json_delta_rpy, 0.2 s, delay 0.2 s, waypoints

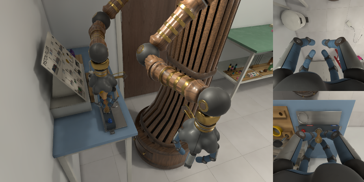R 580 101 910, -1 -1 -100, 83 55 -1, 22, tips 0 -21 180, 21 0 180, 0 21 179, -20 0 180. L 416 546 924, -2 -2 -100, -86 -50 2, 40, tips 0 30 179, 30 0 179, 0 -30 179, -30 0 179. Base. Camera 775 732 1514, -40 -66 -63, -86 51 2

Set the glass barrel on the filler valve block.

{"right": {"position": {"x": 0.0, "y": 0.0, "z": 10.0}, "rotation": {"roll": 0.5, "pitch": -0.3, "yaw": 0.4}, "grip": 0.20, "thumb": {"thumb_x": 0.0, "thumb_y": -8.7, "thumb_z": -1.2}, "index": {"index_x": 8.7, "index_y": 0.0, "index_z": -1.3}, "middle": {"middle_x": 0.0, "middle_y": 8.8, "middle_z": -0.2}, "ring": {"ring_x": -9.7, "ring_y": 0.0, "ring_z": -1.0}}, "left": {"position": {"x": -0.1, "y": -0.5, "z": 0.7}, "grip": 0.21, "thumb": {"thumb_x": 0.0, "thumb_y": 0.3, "thumb_z": 0.1}, "index": {"index_x": 0.4, "index_y": -0.1, "index_z": 0.2}, "middle": {"middle_x": 0.0, "middle_y": -0.4, "middle_z": 0.2}, "ring": {"ring_x": -0.4, "ring_y": -0.1, "ring_z": 0.2}}, "base": {"forward": 0.2, "left": 0.3, "turn_left": 0.0}}
